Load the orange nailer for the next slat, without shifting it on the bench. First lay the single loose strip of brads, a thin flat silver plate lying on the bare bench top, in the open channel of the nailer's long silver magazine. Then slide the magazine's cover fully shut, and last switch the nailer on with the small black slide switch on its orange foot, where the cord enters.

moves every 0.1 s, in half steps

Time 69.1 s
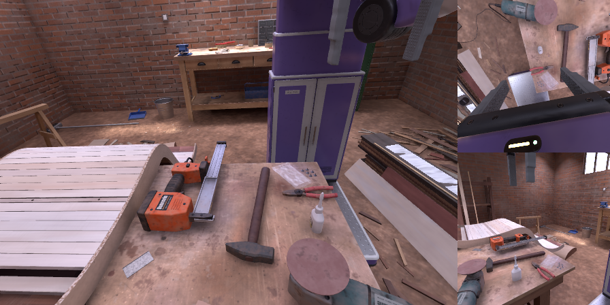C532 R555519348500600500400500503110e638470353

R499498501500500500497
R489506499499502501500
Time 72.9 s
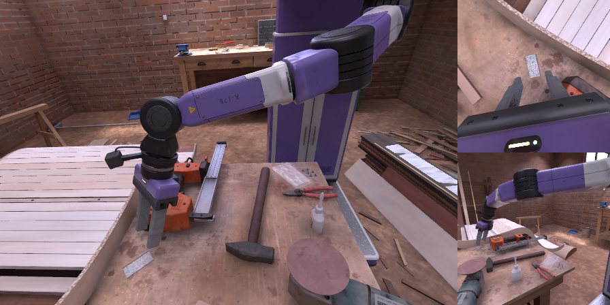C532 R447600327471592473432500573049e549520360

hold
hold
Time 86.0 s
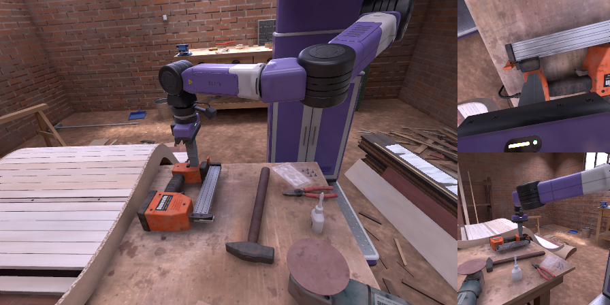C532 R463599393501600500490500400000e544528365

hold
hold
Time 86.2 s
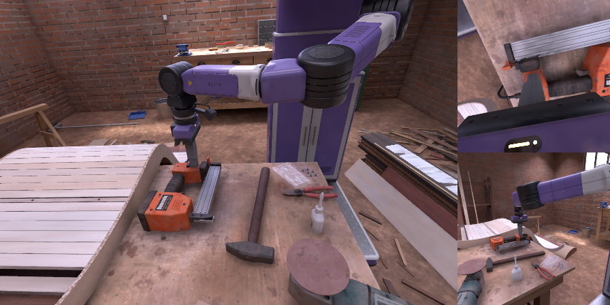C532 R463599393500600500490500400000e544528366

hold
R494498503
R487496504
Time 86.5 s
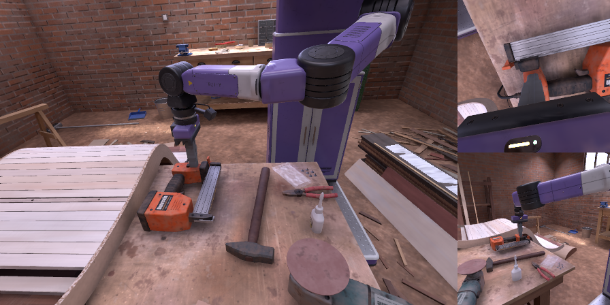C532 R463600393500600500490500400000e543528366

R487496504
R487496504
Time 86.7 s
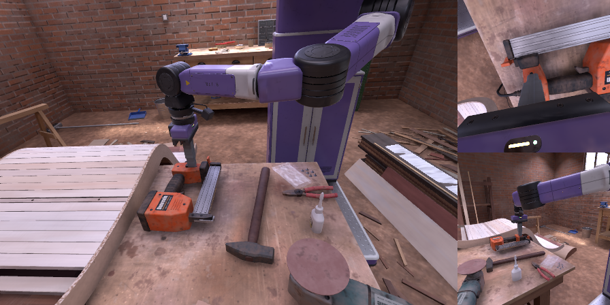C532 R461600393500600500490500400000e542528367

R491496502
hold
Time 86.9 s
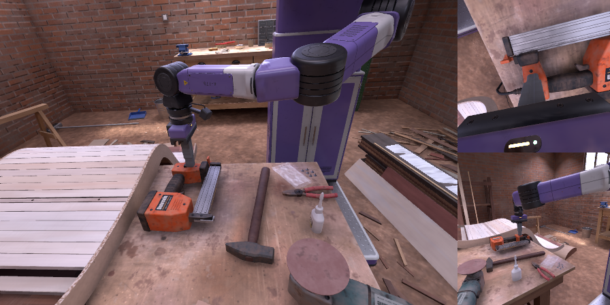C532 R460600393500600500490500400000e541527368

hold
R510482499500498500510
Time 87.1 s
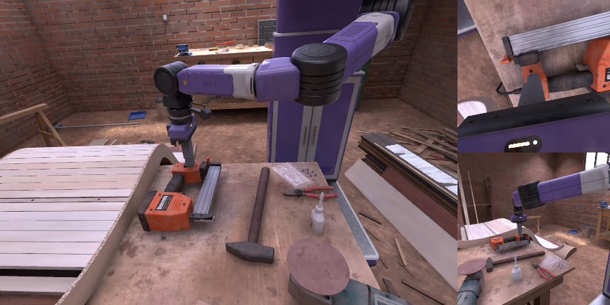C532 R460599393500600500490500400000e541527368

R520466498500498500540
R521444497500500500540
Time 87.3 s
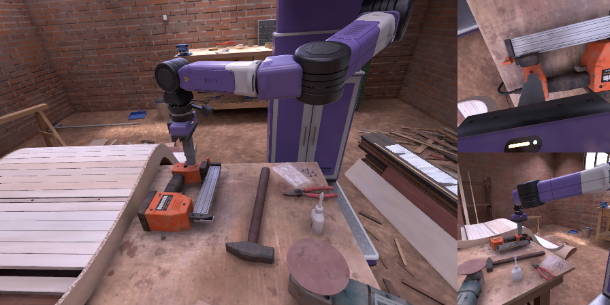C532 R461597393500600500491500400000e543526366

R519428497500502500540
R516424494500500500540
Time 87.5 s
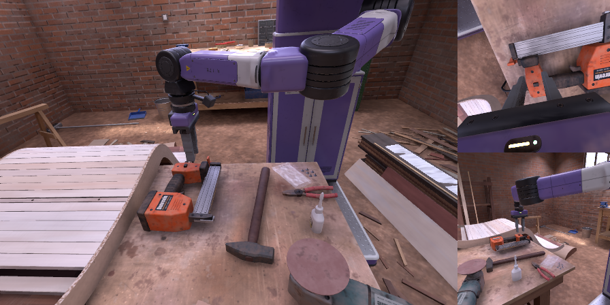C532 R463591393500600500491500400033e544522364

R513428494500500500540
R509444495500500500540
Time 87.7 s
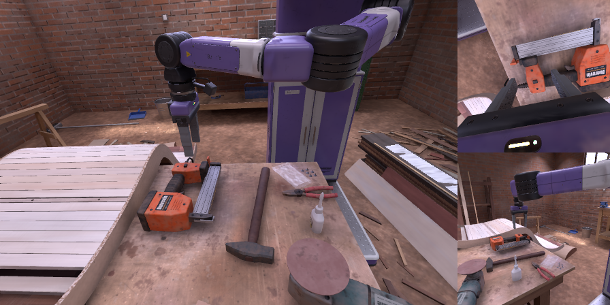C532 R465581392500600500490500400081e545518362

R506462497501500499529
R504480499
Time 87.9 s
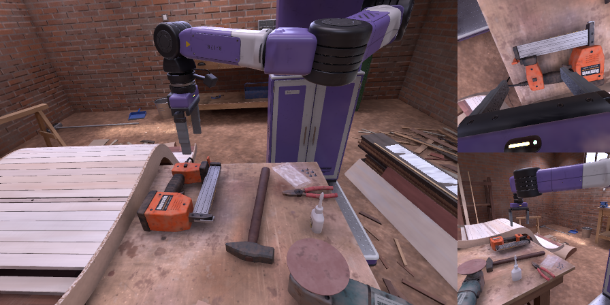C532 R465577391500600500490500400110e545516362

hold
hold
